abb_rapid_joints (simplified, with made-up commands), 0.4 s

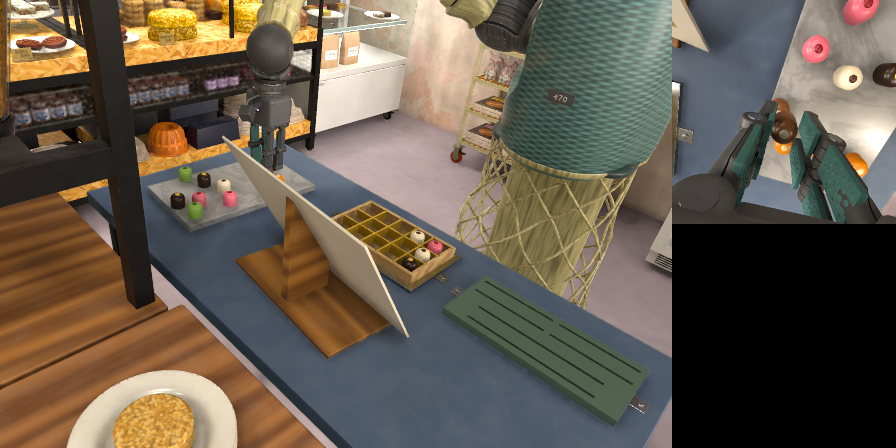R joints 130 49 30 99 -67 -60 38, 748 -410 101, 0 0 -100, -13 -99 0, 25. Torso joints 658. Camera 1457 271 586, -69 -48 -54, -61 78 10
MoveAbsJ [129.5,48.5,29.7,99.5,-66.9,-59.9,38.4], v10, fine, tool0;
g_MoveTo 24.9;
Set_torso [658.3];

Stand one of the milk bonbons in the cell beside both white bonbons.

MoveAbsJ [128.7,42.3,31.9,104.8,-66.5,-56.8,48.1], v300, fine, tool0;
g_MoveTo 21.6;
